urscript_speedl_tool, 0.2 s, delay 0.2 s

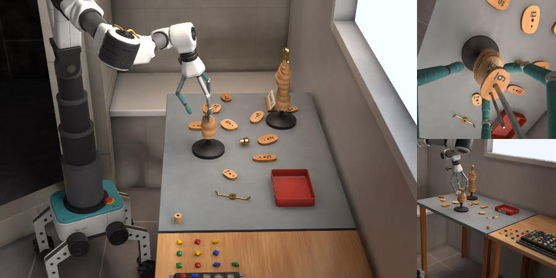R -18 1102 1910, 23 97 0, 97 -23 0, 74, tips 0 -49 199, 36 18 200, -35 19 199. Base. Camera 1285, 0 54 84, 100 0 0

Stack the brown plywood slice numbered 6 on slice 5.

speedl(in_tool([0.001, -0.006, 0.031, -0.02, -0.01, 0.00]), a=5)
rq_move(169)
set_thumb([0.000, 0.000, 0.000])
set_index([0.000, 0.000, 0.000])
set_middle([0.000, 0.000, 0.000])
set_base([0.000, 0.000, 0.00])
